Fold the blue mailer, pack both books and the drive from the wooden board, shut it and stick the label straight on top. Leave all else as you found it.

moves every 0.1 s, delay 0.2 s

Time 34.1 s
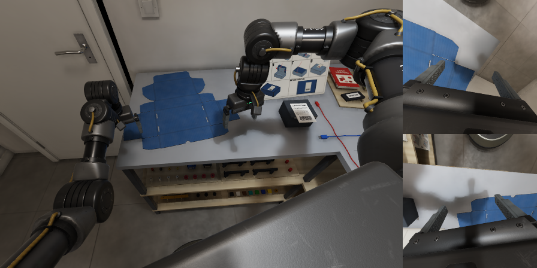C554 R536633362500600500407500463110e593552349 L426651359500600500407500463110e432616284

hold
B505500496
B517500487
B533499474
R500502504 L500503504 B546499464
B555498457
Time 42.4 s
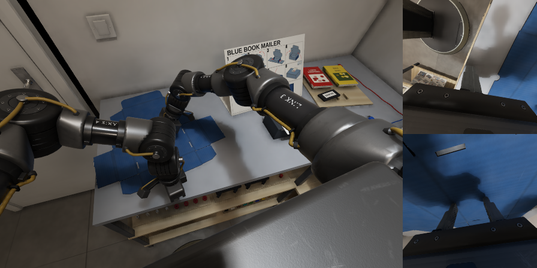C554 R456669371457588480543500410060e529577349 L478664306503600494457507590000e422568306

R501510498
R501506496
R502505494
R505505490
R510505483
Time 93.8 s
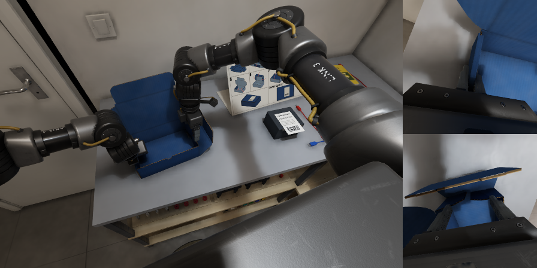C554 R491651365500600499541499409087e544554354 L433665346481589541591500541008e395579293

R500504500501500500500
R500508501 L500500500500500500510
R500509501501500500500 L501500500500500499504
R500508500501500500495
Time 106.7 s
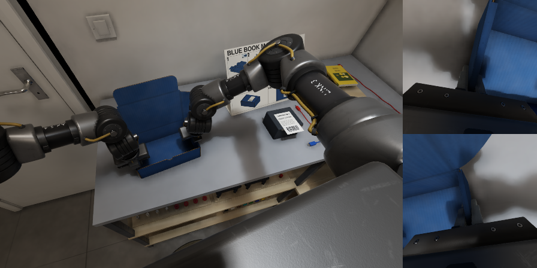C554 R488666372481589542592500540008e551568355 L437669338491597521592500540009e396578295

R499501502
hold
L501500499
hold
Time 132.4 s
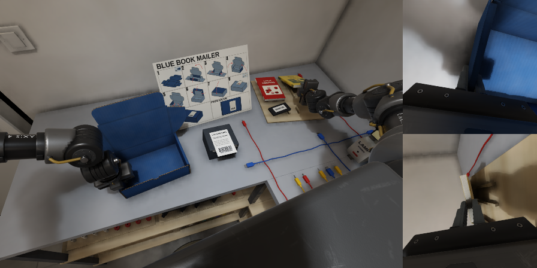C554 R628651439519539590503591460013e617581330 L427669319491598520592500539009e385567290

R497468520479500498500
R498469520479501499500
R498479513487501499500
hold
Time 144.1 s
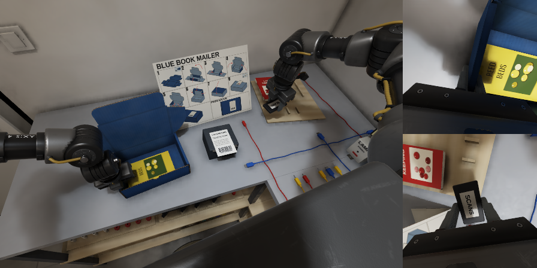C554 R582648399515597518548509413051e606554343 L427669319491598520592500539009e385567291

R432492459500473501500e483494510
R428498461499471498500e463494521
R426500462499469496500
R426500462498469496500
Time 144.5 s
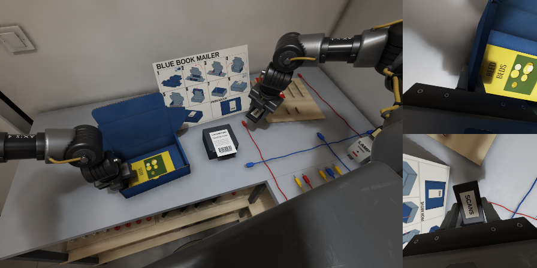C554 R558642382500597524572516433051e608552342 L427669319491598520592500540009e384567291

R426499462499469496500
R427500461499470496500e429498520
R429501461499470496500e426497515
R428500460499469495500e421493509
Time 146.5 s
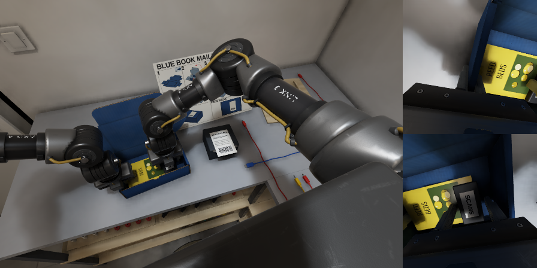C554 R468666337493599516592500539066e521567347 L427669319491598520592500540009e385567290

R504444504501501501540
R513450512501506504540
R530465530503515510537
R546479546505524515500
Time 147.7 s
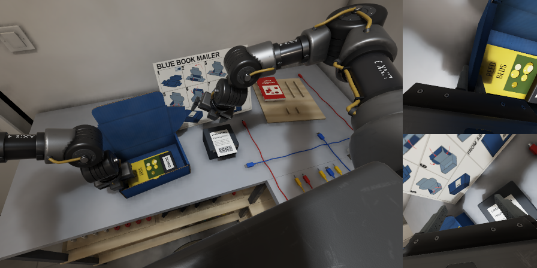C554 R509635376473585545589540478110e581552353 L427669319491598520592500539009e385567290

R565492549506523514500e559509468
R565493547506523514500e551508469
R567495546506523515500e544509468
R568497544506522515500
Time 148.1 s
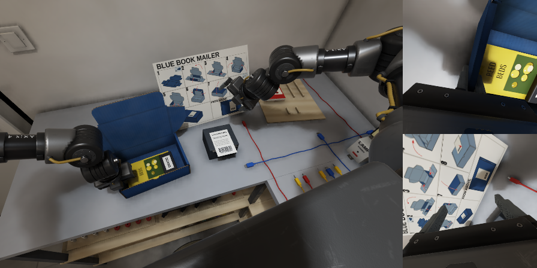C554 R534632395473576560569558457110e608556342 L427669319491598520592500539009e385567290

R568500542506522514500
R568506540506522513500
R567512538506521513500
R567517537506520513500e508510491
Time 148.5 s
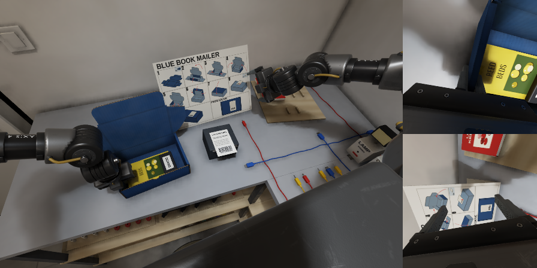C554 R561631412480566572540573445110e623560330 L427669319491598520592500540009e385567290

R565521534506519513500
R553524526509516512500
R532529510516509508500
R513528498520503505500
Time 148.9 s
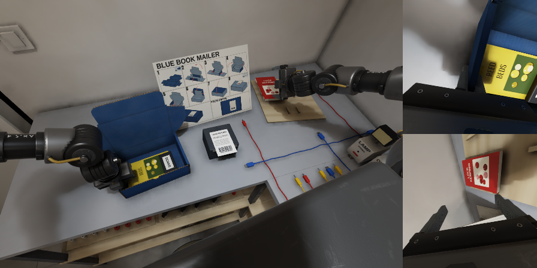C554 R588638426490557581511582444110e627564326 L427669319491598520592500540009e385566290

R502518493514500502500
hold
hold
hold
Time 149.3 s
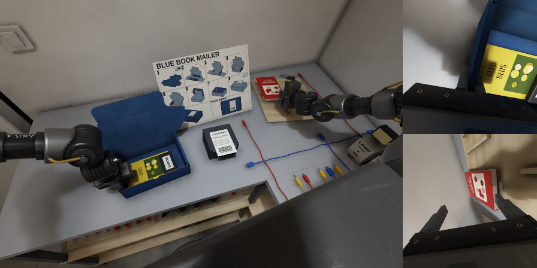C554 R594646427492539592503592461110e626574325 L427669319491598520592500539009e384566290

hold
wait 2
R498501501
hold
hold
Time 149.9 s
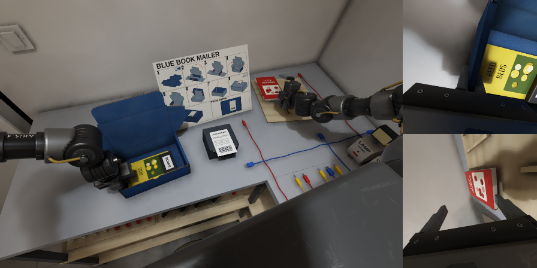C554 R594646427492539592503592461110e625574325 L427669319491598520592500540009e385566290

hold
R500509501503501500500
R500517502505501500500
R499520503504500500500
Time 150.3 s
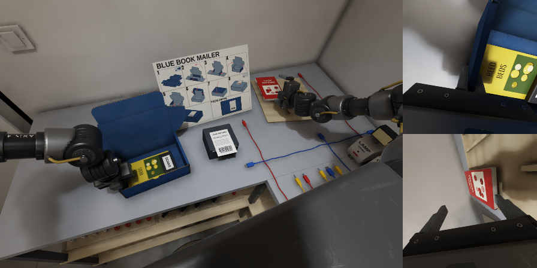C554 R593646427491539592503592461110e625575325 L427669319491598520592500540009e385566290

R499512504
R499506506501500500500
R499502507
R499501510
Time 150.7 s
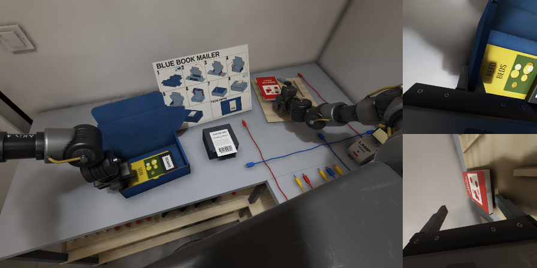C554 R593652428492535593503594465110e621581327 L427669319491598520592500540009e385566290

R499500511
R499500512
R498499512500500500460
R499499509500500500460
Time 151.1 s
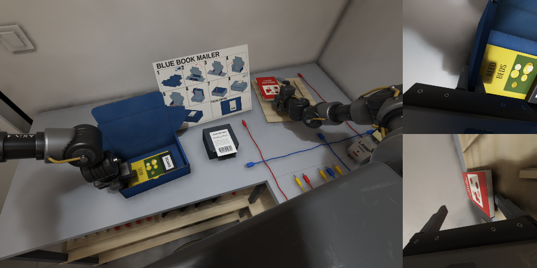C554 R593653432492534594503594466110e618582329 L427669319491598520592500540009e385566290

R500499504500500500460
R500500500500500500460
R500500500500500500460
R500500500500500500460
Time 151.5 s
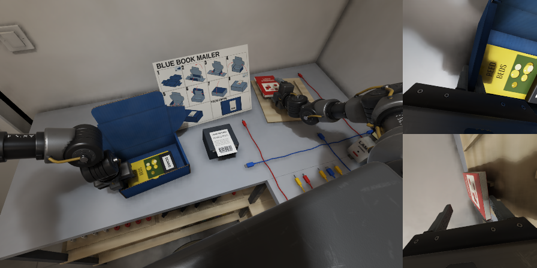C554 R593653435492534594503594466077e616583330 L427669319491598520592500540009e385566290

R500499500500500500460
R500499500500500500464
hold
R500500500
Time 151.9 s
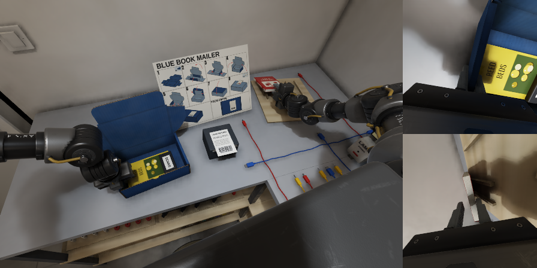C554 R593653435492534594503594466021e616583330 L427669319491598520592500540009e385566290

R499498501499501500500
R499489506493501499500
R499477511485500499500e506466507
R498469516481499499500
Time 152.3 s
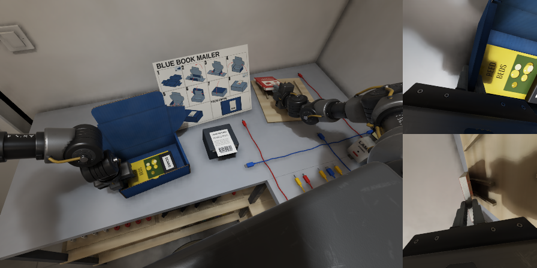C554 R593653435492534594503594466013e616583330 L427669319491598520592500540009e385566290

R498467518479500498500
R498469519479500497500
R498470519480500498500
R498479513487500499500
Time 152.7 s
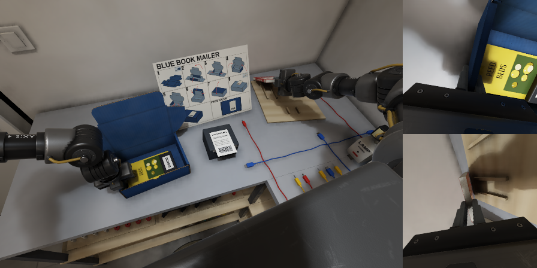C554 R592644441493556583505583444013e617570334 L427669319491598520592500540009e385567290

hold
hold
hold
hold
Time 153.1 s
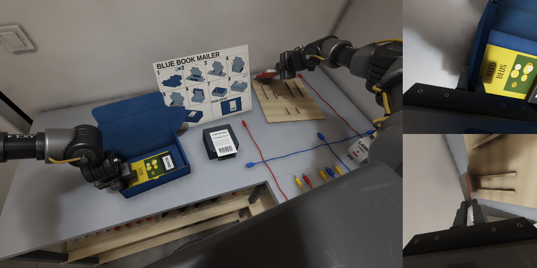C554 R592635446494571570506571429013e610563340 L428669319491598520592500540009e385566290

R501482481494500499500
R502465462487500499500
R504451449483500499500
R502454446483498499500
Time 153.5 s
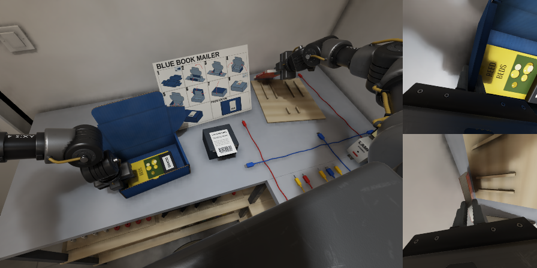C554 R592635444494573569507569428013e611562339 L427669318491598520592500540009e385566290

R493460443486490498500e522473481
R483467438489481497500e526479475
R476472432492473496500
R472474429493470497500
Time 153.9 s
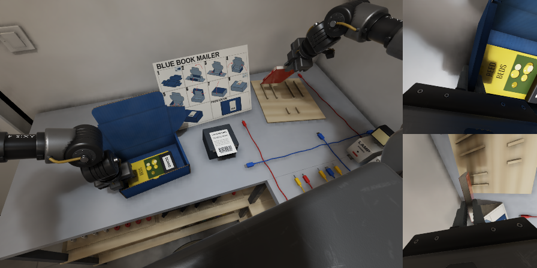C554 R593619426494584553508554416013e621549332 L427669319491598520592500540009e385567291

R468477430493468497500
R463479433494467498500
R456483441496467498500
R446488447499465499500
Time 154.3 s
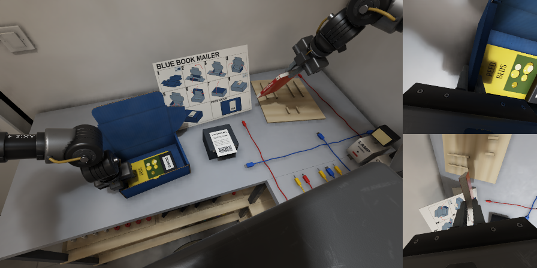C554 R582607397481591538545542421013e630545322 L427669319491598520592500540009e385567291

R437493456501465499500e489489511
R430498462502464500500
R426499466503464501500
R424500465503463501500
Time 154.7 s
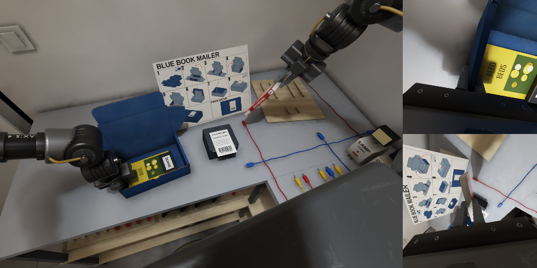C554 R562602376469592524576539448013e630543322 L427669319491598520592500540009e385567290

R425500465503464501500
R426500465503464501500e452488534
R427500466503464501500e447487533
R426502465503464501500e440489533
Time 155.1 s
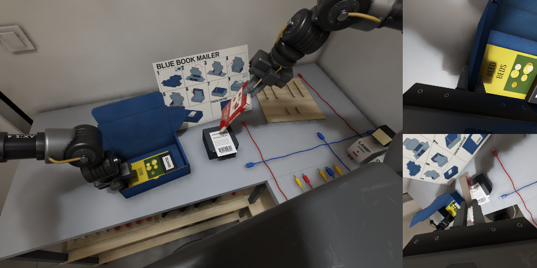C554 R534602363461591510591540491013e618539333 L427669319491598520592500540009e385567290

R428505467502472502500e438494529
R430509470501481503500e438500525
R431515473500490504500e439508522
R431518475499496505500e440514519
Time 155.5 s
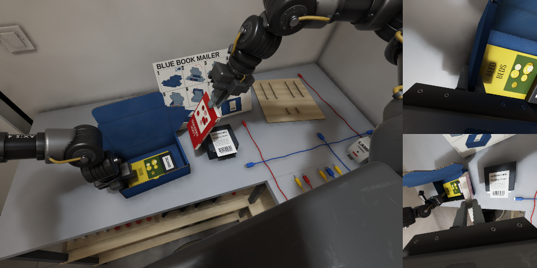C554 R506603350459591496585540533013e596535346 L427669319491598520592500540009e385567290

R436523477497499506500e445520514
R443528479496499508500e455529510
R455537482494499511500e474543507
R467543486493499514500e493553505
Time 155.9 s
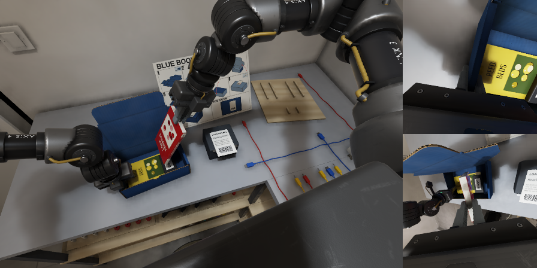C554 R480610340455589491580545540013e572539353 L427669319491598520592500540009e385566290

R479543491492499514500e508558500
R488539494492499514500e513553497
R493534496492499514500
R495533497493499513521
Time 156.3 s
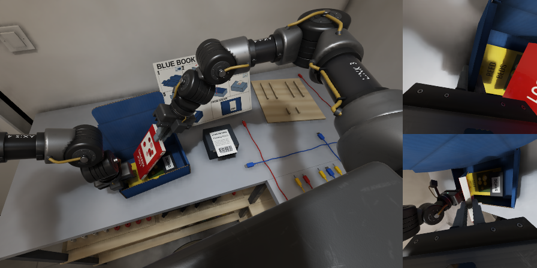C554 R466623335443581484572558537013e566557355 L428669319491598520592500540009e385567290

R496527498498499510500
R497523497503500505540
R496521497506501498532
R495522496506501492536
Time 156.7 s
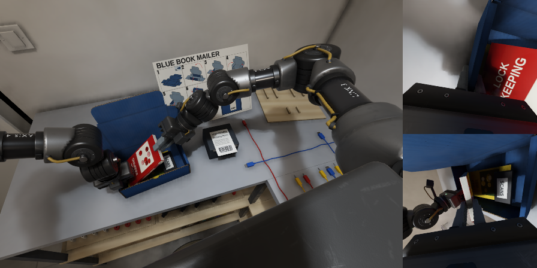C554 R463637334430567475560574532022e572573353 L427668319491598520592500540009e385566290

R495523497507502487500
R497525498508502483511
R500525500508503482500
R502524501508503481500
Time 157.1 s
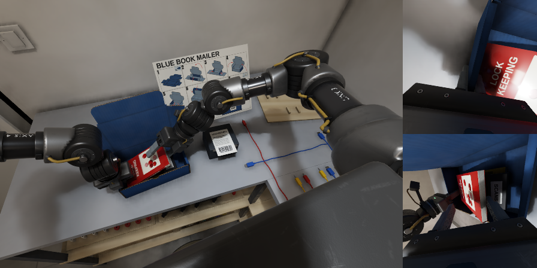C554 R462646333436574482566566537072e565575353 L427668319491598520592500540009e385566290

R504523502508502482500
R505519503508502483500
R507514503507502483500
R507504504507502484500e462482495
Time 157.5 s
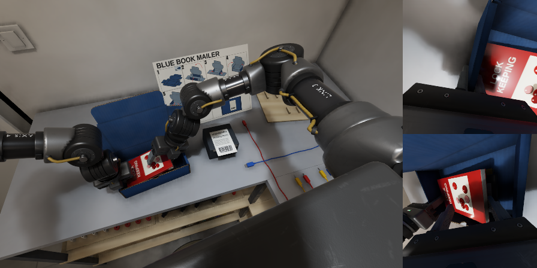C554 R462655333455589493580544540076e549572353 L427668319491598520592500540009e385566290

R507483504506502489500e477472499
R506462503504502496460e493465502 L500501500501500500521
R505458502501507499460
R502466502499515498460 L501497501
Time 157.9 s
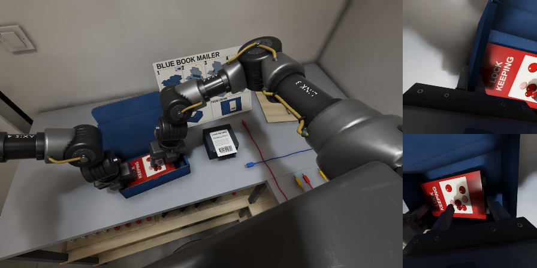C554 R465657334474596502588523541076e537566352 L428669319491598520592500540009e385567290

R497482502496528497460 L501482502499500500500
R493495502494537496460 L500465503498500499500
R492503501493543495461 L499455503497500498500e496461500
R492504500493544494500e470501490 L499455503498500497506
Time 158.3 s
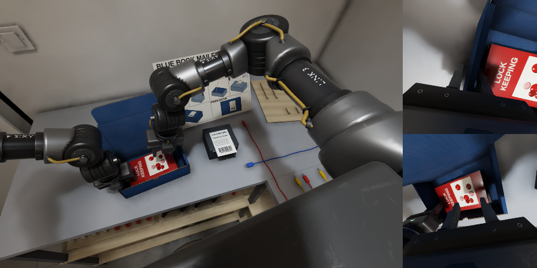C554 R465644335477597506595522523039e535557352 L427667319491598520592500540030e384565290

R492504500493545495500e471494490 L498465503501500489500
R492504500493545495500e472489490 L498476502505501479500
R491504499494544495500e474489490 L495485501508501472500
R490503499494543495500e477493489 L494486502510501471500
